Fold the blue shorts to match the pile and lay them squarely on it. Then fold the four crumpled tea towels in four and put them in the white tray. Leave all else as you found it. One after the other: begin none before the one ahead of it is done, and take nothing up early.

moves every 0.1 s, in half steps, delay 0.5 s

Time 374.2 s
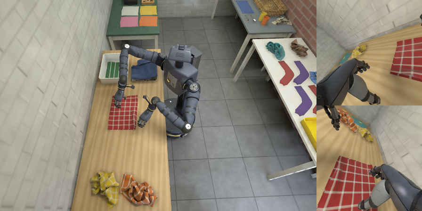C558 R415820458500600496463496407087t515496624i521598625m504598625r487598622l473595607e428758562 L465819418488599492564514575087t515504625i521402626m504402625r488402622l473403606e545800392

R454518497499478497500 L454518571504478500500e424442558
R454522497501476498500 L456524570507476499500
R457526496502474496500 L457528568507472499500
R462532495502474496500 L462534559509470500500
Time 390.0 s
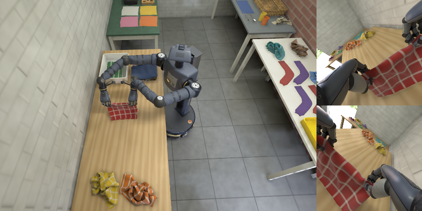C558 R391817457508599492515491402000t519545622i521561626m504557625r488553622l472554610e424775550 L439817458491599492511509599000t517454621i521439625m504440625r487444622l472442609e502765431

R498452521495520502500 L493452492495520502500e517470493
R496454525493520501500 L489454490495520502500
R495456529493520501500 L487456489495520502500
R493458532496520500500 L486458488493520501500
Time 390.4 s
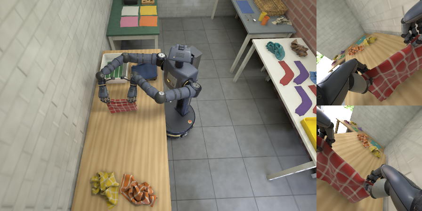C558 R391805458508599487507486401000t519545622i522560627m504557625r488553622l472553610e425770555 L439805458490599488517514598000t517454620i521439625m504440625r487444622l472442609e505757431

R493462532496520500500e511476541 L487460487493518501500e518468495
R496470527496516500500 L490470488495514502500e519466498
R496478521497512501500r500499499 L493480492497510501500e516474499
R499490511 L495490497
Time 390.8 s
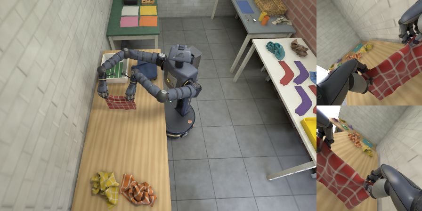C558 R390793463504598481491481402000t519545622i523560627m504558625r488552622l472553610e426766564 L437793456487598486533518593000t517454620i521439625m504440625r487444622l472442609e508752429

hold
R498500499500500500500 L500500500
R500500500
hold
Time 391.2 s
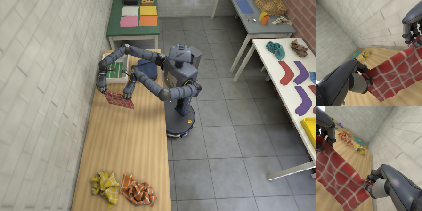C558 R388787469501597478479478405000t519545622i523560627m504558625r488552622l472553610e427762571 L434787453485597483543522588000t517454620i521439625m504440625r487444622l472442609e512746429

hold
L503500499
hold
hold
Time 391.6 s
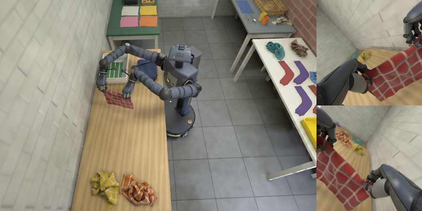C558 R388786469501597478479478405000t519545622i523561627m504558625r487552622l472553610e428762572 L434786453485597483543522587000t517454620i521439625m504440625r487444622l472442609e512745429

hold
hold
hold
hold
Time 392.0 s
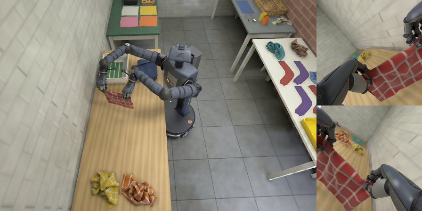C558 R388787470501597478479478405000t519545622i523561627m504558625r487552622l472553610e428762572 L434786453485597483543522587000t517454620i521439625m504440625r487444622l472442609e512745429

hold
hold
hold
hold
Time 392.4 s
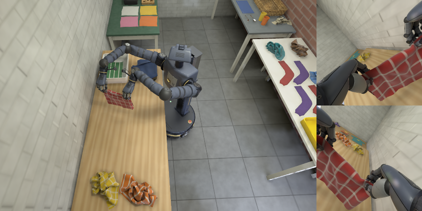C558 R388787470501597478479478405000t519545622i523561627m504558625r487552622l472553610e428762572 L434786453485597483543522587000t517454620i521439625m504440625r487444622l472442609e512745429

hold
hold
hold
hold
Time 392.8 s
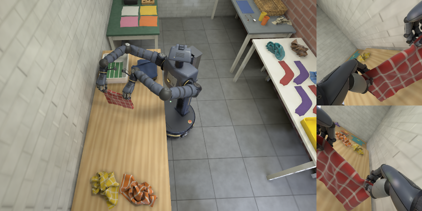C558 R388787470501597478479478405000t519545622i523560627m504558625r487552622l472553610e428762572 L434786453485597483543522587000t517454620i521439625m504440625r487444622l472442609e512745429

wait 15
B500500496
B500500487
B500500474
L500498504 B500500462
R499498506 B500500452
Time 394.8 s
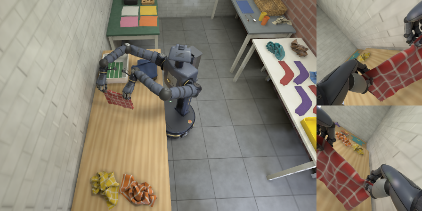C558 R388787470501597478479478405000t518545622i523560627m504558625r487552622l472553610e428762572 L434786453485597483543522587000t517454620i521439625m504440625r487444622l472442609e512745429

B500500444
L499500502500502500500 B500500436
R501500503 B500500430
L501500503 B500500425
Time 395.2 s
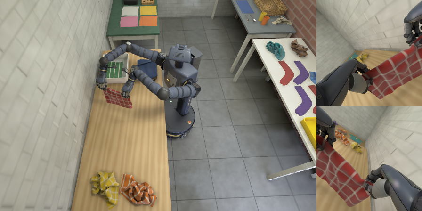C558 R385787481499598478472479406000t518545622i523560627m504558625r487552622l472553610e431762580 L430786461484597485549522584000t517454620i521439625m504440625r487444622l472442609e506745432

B500500422
Rm501492496 B500500420
B500500420
B500500422
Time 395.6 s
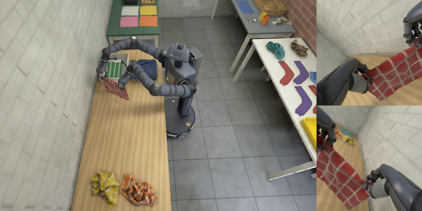C558 R380786513495597478455478413000t518545622i523560627m504558626r487552622l472553610e444762602 L420786486481597488565521573000t517454620i521439625m504440625r487444622l472442609e490745442

Ri497480492 B500500426
B500500432
B500500439
R499498497 B500500447
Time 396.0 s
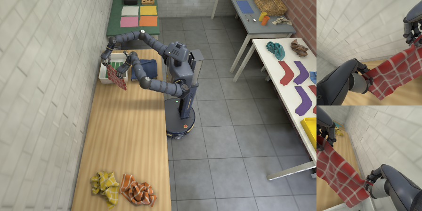C558 R383787554490597480436478426000t518545622i523560627m504558626r487552622l472553610e466762626 L415786518479597493580522556000t517454620i521439625m504440625r487444622l472442609e473745460

L500498496 B500500457
B500500468
R500500496 B500500479
R498500495 B500500490
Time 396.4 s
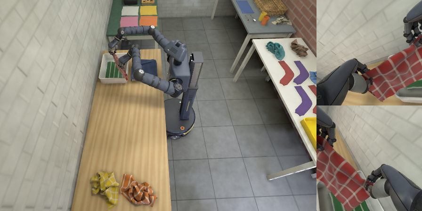C558 R394787592486597482421478442000t518545622i520560627m504558625r487552622l472553610e489762642 L418786550478597498590522537000t517454621i521439625m504440625r487444622l472442609e461745478

L498500495
hold
hold
hold
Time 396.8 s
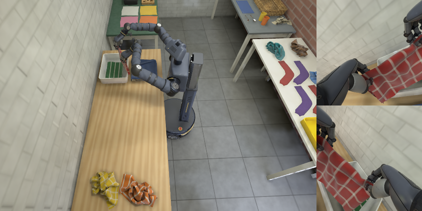C558 R400786605484597483417478449000t518545622i520560626m504558625r487552622l472553610e501762648 L420786561478597499593522529000t517454620i521439625m504440625r487444622l472442609e457745487

hold
hold
hold
hold
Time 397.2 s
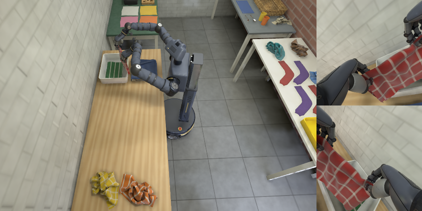C558 R401787605485597484417478449000t518545622i520560626m504558625r487552622l472553610e501762648 L420786561478597500593522529000t517454621i521439625m504440625r487444622l472442609e457745487

R493500505499504502500 L487500503499502502500
R483500512498506504500 L471500508498506504500
R470502516499510506500 L451500514499510506500
R461502521498514508500 L439502514498512508500
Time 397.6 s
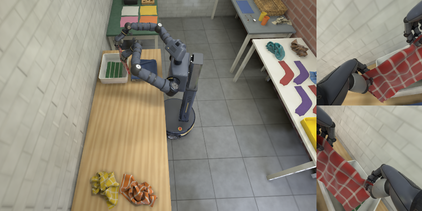C558 R401787605485597484417478449000t518545622i520560626m504558625r487552622l472553610e501762648 L420786561478597500593522529000t517454620i521439625m504440625r487444622l472442609e457745487

R458504522498516508500 L433504514498514508500
R456502521498516508500 L433504514498514508500e496512504
R456504516498516508500 L432504511498514508500
R456506512498516508500 L433504509497514510500
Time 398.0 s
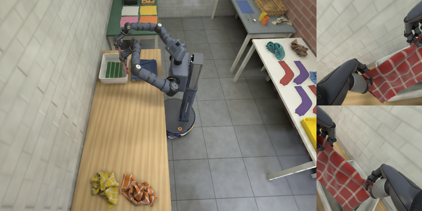C558 R396787608480597484415475454000t518545622i520560626m504558625r487552622l472553610e500763647 L413786563474597500594525524000t517454620i521439625m504440625r487444622l472442609e456747488

R455506509497516510500e479498485 L432506506497514510500
R455506505497516510500e479496483 L432506502499514511500
R454508502499514511500e478502482 L431510499499512511500
R453512499498512513500e478508482 L432512497500510513500
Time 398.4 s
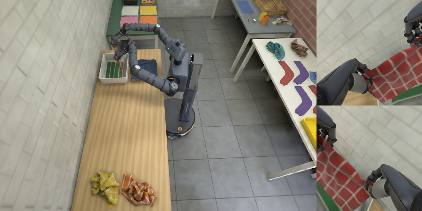C558 R387787612474595485412470464000t518545622i520560626m504558625r487552622l472553610e496764645 L400787565470595500594529515000t517454620i521439625m504440625r487444622l472442609e455750489

R453516499498510513500 L434516498500510513500e487536500
R455520500498510513500 L435520497500510513500e485544499
R454524497500512513500 L437526496500510513500e486542502
R457532496500512513500 L442530496500508513500e487550504
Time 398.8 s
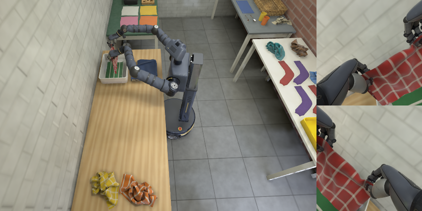C558 R377789613466593486411464474000t518545622i520560626m504558625r487552622l472553610e492764641 L385789566464593502593536505000t517454620i521439625m504440625r487444622l472442609e453754489

R459538497498510513500 L447538498500508513500e487562504
R461548498498508513500 L453550499500506513500e489570504
R467558499500506509500 L463558497499504511500e490566506
R476562499501504507500 L474562498
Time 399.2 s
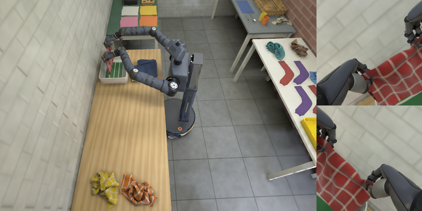C558 R367793613457589488412455481000t518545622i520560626m504558625r487552622l472553610e487767637 L370793565456590504590544498000t517454620i521439625m504440625r487444622l472442609e451762490

R485552499 L485552499500500504500
R493538501 L494536499
R497518501499500502500 L500518500501500503500
hold
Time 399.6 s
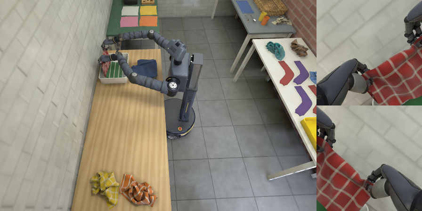C558 R357805612449585490416448487000t518545622i520560626m504558625r487552622l472553610e482772633 L359805565449586505585552494000t517454620i521439625m504440625r487444622l472442609e448776491

hold
R500498500
hold
hold
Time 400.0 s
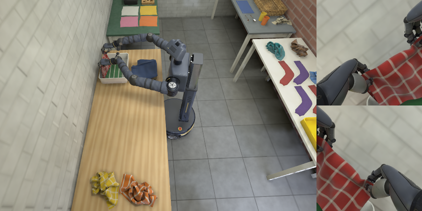C558 R356812612448585490416447488000t518545622i520560626m504558625r487552622l472553610e480778631 L358812565447585505584553494000t517454620i521439625m504440625r487444622l472442609e448782492

hold
hold
hold
hold
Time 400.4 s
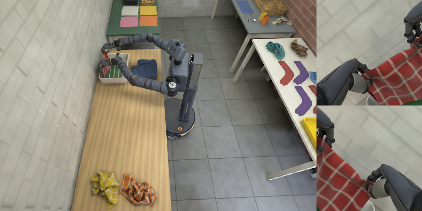C558 R356812612447584490416446488000t518545622i520560626m504558625r487552622l472553610e480778631 L358812564447585505584553494000t517454620i521439625m504440625r487444622l472442609e448782492

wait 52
R494498499 L498500499
R485498499 L496500500
R474500498 L491500500
R470500498 L491500500
R473506500501500498500 L496502500
R484510501 L500506500501500498500
R502514501501500498500 L507514499500500496500
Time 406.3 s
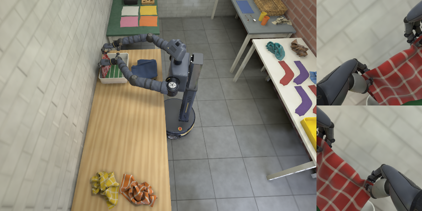C558 R354811612447584490416446488000t518545622i520560626m504558625r487552622l472553610e478779630 L357812564447584505584553494000t517454620i521439625m504440625r487444622l472442609e448782492

R517520502502500496500 L513520500
R526522502500500496500 L515524501499500497500
R529522501500500496500 L517522502500500496500
R529520501500500496500 L521520499501500494500
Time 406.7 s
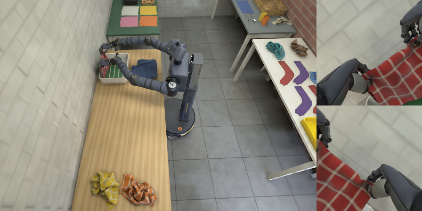C558 R349813612448585490416447487000t518545622i520560626m504558625r487552622l472553610e473784622 L356812564447585506585553494000t517454620i521439625m504440625r487444622l472442609e449782493

R529518501500500496500 L521518499500500496500
R531516500500500496500e521478526 L521518499500500496500
R531518500500500496500e520476523 L524518501500500496500
R530518502500500496500e519480521 L524518501500500496500
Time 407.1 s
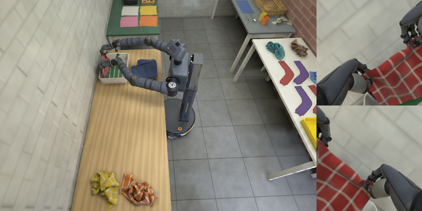C558 R353817612450586490415450487000t518545622i520560626m504558625r487552622l472553610e477783628 L359817565449586505586551494000t517454620i521439625m504440625r487444622l472442609e448784492

R529518501500498496500e520486519 L522518500500500496500
R529518501501498494500 L522520500501502494500
R527520500501500494500 L524520501501502494500e497500487
R527522500499500493500 L524520501501500494500
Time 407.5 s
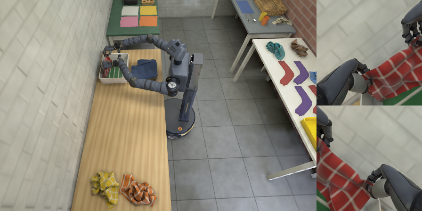C558 R359821612453588491413452487000t518545622i520560627m504558625r487552622l472553610e481779633 L363821565453588506588548494000t517454620i521439625m504440625r487444622l472442609e448786489

R527520500499500493500 L522520500499500493500
R528518503501500494500e513486513 L522520500499500493500
R528522498501498494500e513486511 L524522501
R527522500499498493500e513492511 L524522501500500496500
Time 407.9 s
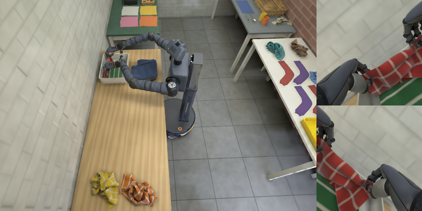C558 R366826613457590491411456486000t518545622i520560627m504558625r487552622l472553610e485776637 L369826565456590506590544494000t517454620i521439625m504440625r487444622l472442609e447787487

R527524500499500493500e515506514 L524524501499502493500
R524522501501500494500e514516516 L522522500500502491500
R524524501501500494500 L524524501502500492500
R524522501499500493500 L524524501502500492500
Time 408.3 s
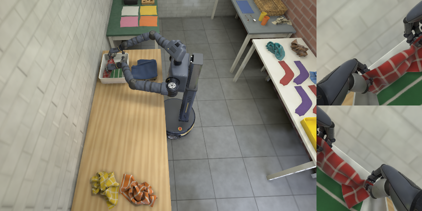C558 R371830613461591491410460486000t518545622i520560626m504558625r487552622l472553610e487774639 L374829565460591506591540494000t517454620i521439625m504440625r487444622l472442609e447787486

R525524499500498491500 L524524501499500493500
R525524499500498491500 L524522501499500493500
R524524501500500491500 L524524501500502491500
R524524501500500491500 L525524499500502491500
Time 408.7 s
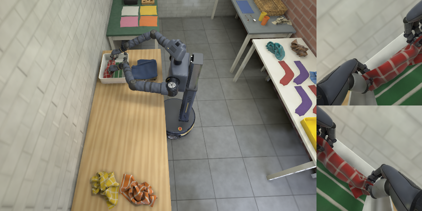C558 R378835613466593491408464485000t518545622i520560626m504558625r487552622l472553610e490776642 L379835565465593507593535493000t517454620i521439625m504440625r487444622l472442609e447790484

R524524501502500492500 L523524498500500491500
R520520501501500494500 L520518501501500494500
R513512500 L513514502500500496500
R507506499499500497500 L506508501
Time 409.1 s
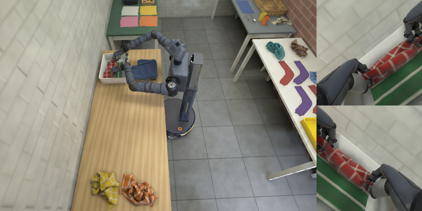C558 R383841613471595490406470485000t518545622i520560626m504558625r487552622l472553610e492777644 L385841566470595507595530493000t517454620i521439625m504440625r487444622l472442609e447792483

hold
hold
hold
hold
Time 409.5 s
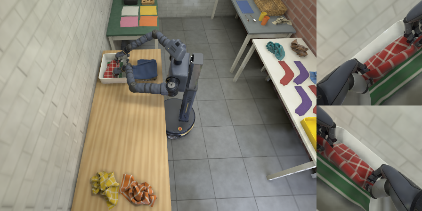C558 R387845614476597491405474484000t518545622i520560626m504558625r487552622l472553610e494778646 L389845566475597507596526493000t517454620i521439625m504440625r487444622l472442609e447794483

hold
L502498501
hold
hold
L499500502
